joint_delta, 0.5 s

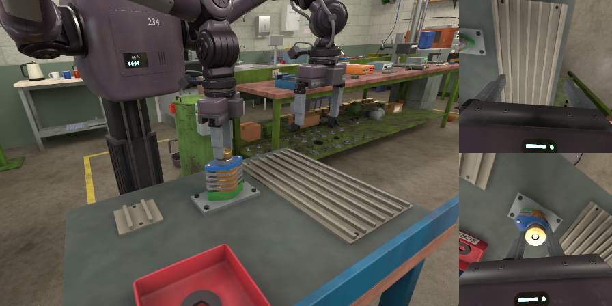R joints 110 12 -109 97 -73 17 152, 451 -3 1007, 1 0 -100, -39 92 0, 37. L joints 122 33 -127 88 -73 27 127, 548 224 1053, 0 0 -100, 23 97 0, 109. Torso joints 767. Base. Camera 844 -336 1219, -68 61 -40, 68 73 -4

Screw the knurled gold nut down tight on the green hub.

R499498501497499501508521 L500500500500500500500500 B500500500
